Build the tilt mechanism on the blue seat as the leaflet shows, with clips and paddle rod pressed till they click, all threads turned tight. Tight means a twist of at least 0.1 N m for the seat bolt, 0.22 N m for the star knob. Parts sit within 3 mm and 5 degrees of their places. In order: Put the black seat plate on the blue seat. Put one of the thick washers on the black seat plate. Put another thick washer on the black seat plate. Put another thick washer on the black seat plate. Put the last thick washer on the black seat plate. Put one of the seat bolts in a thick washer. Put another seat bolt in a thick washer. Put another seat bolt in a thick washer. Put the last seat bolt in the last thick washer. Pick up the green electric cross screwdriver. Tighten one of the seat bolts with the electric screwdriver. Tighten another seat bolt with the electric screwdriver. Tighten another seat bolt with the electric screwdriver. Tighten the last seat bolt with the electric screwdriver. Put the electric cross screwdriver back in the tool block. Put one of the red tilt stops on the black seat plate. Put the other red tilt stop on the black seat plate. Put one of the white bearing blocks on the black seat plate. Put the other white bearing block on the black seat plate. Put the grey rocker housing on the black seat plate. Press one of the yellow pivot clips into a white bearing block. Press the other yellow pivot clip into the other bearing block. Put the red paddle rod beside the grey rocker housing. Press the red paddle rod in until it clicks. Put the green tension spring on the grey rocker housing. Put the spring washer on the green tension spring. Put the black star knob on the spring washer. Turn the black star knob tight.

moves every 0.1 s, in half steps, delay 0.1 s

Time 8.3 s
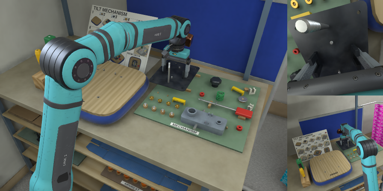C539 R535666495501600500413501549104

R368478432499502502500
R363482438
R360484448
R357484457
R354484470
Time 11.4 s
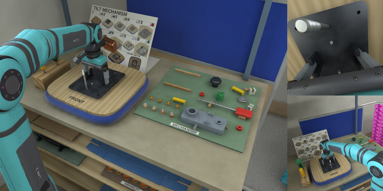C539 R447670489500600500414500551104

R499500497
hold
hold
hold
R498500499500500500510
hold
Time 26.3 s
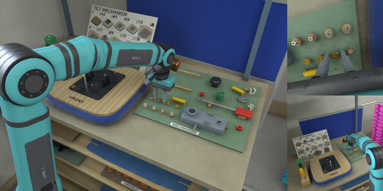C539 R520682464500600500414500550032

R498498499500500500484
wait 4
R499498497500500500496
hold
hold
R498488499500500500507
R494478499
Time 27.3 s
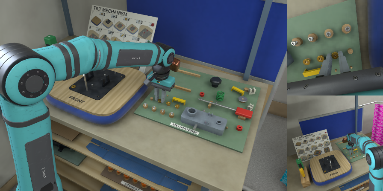C539 R520682464500600500414500550019

R480460498
R461446497
R432434495
R405430493
R381438492
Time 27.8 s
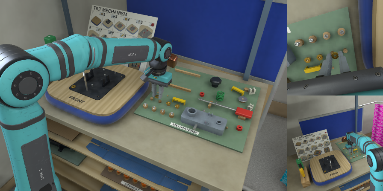C539 R514674464500600500414500550019

R365450492
R356466491
R352478491
R350488490502502501500
R347492491
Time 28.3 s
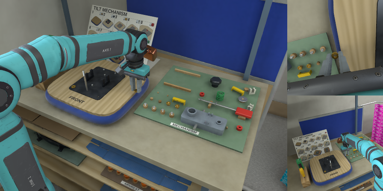C539 R488666463501600499414501550019

R347496491
R352500491
R368506491
R390512492
R421516495
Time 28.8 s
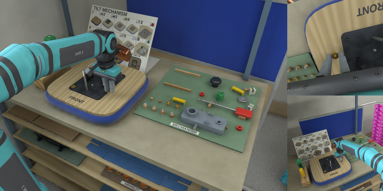C539 R460666461501600500414501551019

R449516497
hold
R488506498
hold
hold
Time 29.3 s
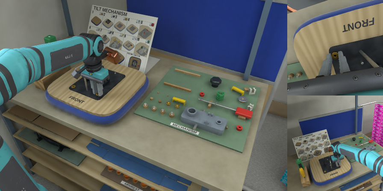C539 R452668461500600500414500551019

hold
R501500498
R501504498500498500500
R501510498
R499514497
R499514497
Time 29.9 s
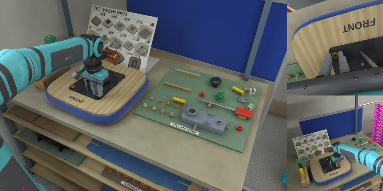C539 R452670461500600500414500550019

R499512497
hold
hold
hold
R500502500500500500510
R500502500500500500508
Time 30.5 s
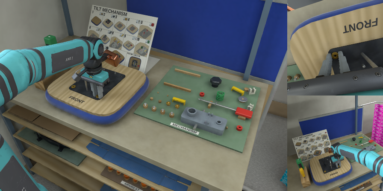C539 R452671461500600500414500550019

hold
hold
R499494497
R499486497
R504470497
R513452498
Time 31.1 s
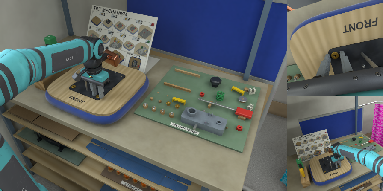C539 R452671461500600500414500550027

R533446498
R561450497
R591466496
R619486495
R638502494500500500505
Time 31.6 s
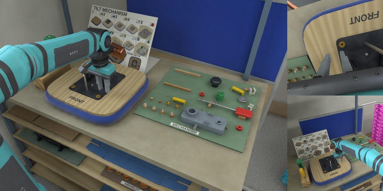C539 R464663461500600500414500550027

R648512493
R652518493
R654520494
R655522492
R655522492
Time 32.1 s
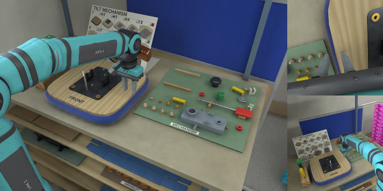C539 R493666460499600500414499550032

R653524491
R650528494
R639532492
R622534494
R594532495499500497500
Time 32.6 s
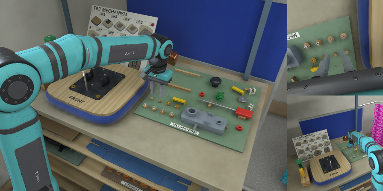C539 R521672460499600500414499550032

R564526496
R536520497
hold
hold
hold
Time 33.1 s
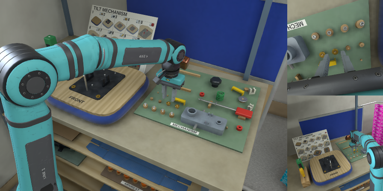C539 R529676459500600500414500551032

hold
R499506497
R497514496
R497522496
R497528496
R499524497
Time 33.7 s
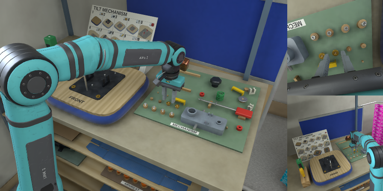C539 R529679459500600500414500551032

R498520499
hold
hold
hold
R499498497500500500484
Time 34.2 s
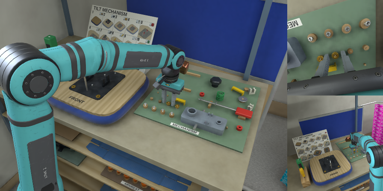C539 R529682459500600500414500551032

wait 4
R499496497500500500496
hold
hold
hold
R498498499
hold
hold
hold
R496488500501500498507
R493478501
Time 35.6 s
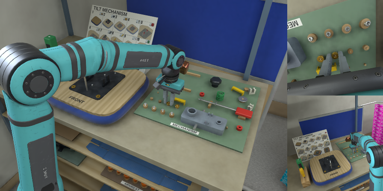C539 R529682459500600499414500551019

R481462510
R468450521
R444444540
R424442554
R405446569
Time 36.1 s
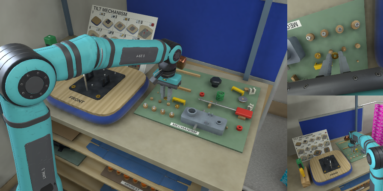C539 R524674463501600500414501551019

R393454578501500503500
R386464583
R382474586
R379482586
R378488588
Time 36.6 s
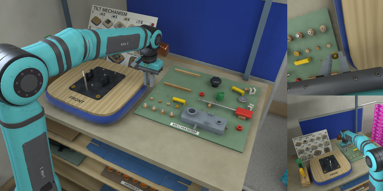C539 R503667479500600500414500550019

R378492588
R382496586
R397502575
R412508564
R437514543
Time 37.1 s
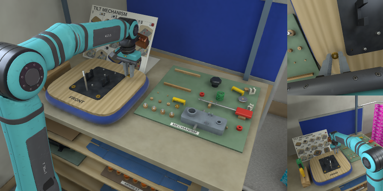C539 R483666494500600500414500550019

R459514528
R479510513
hold
hold
hold
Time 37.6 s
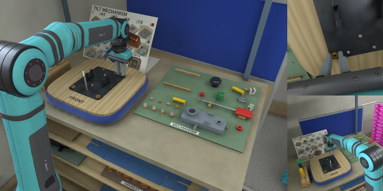C539 R475669500500600500414500551019

hold
R499500497
R499504497
R499508497
R499512497
R497512496
R497512496
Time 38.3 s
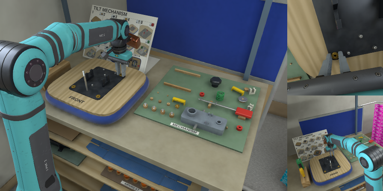C539 R475671500500600500414500551019

hold
R498502499
hold
hold
R498502499500500500510
R498502499500500500508
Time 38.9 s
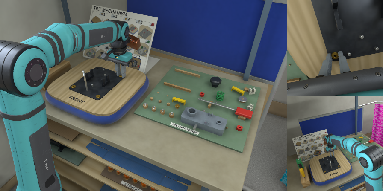C539 R475672500500600500414500551028

hold
R499500497
R499496497
R499486497
R503470495
R509452489
R526444478
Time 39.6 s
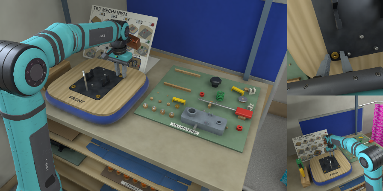C539 R475670500500600500414500551027

R548448463
R574466445
R595488427
R611506415501500498505
R619514408
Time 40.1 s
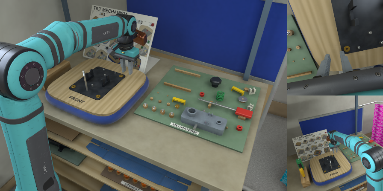C539 R487663491499600500414499551027

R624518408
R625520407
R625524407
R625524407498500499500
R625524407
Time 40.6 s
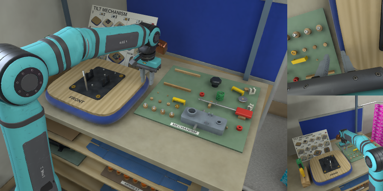C539 R511667474499600501414499551032

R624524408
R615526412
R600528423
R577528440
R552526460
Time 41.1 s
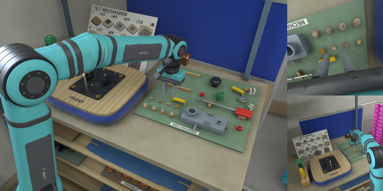C539 R533673458499600500414499551032

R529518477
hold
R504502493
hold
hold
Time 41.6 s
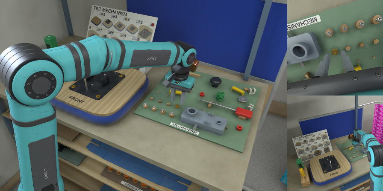C539 R538676454500600500414500551032

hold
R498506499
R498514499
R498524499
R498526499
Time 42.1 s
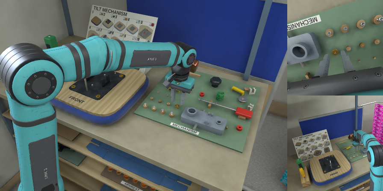C539 R538677454500600500414500551032

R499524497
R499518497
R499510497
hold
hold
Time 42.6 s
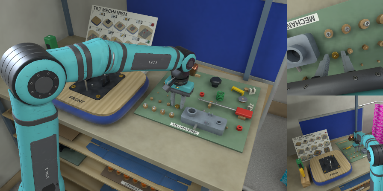C539 R538681454500600500414500551032

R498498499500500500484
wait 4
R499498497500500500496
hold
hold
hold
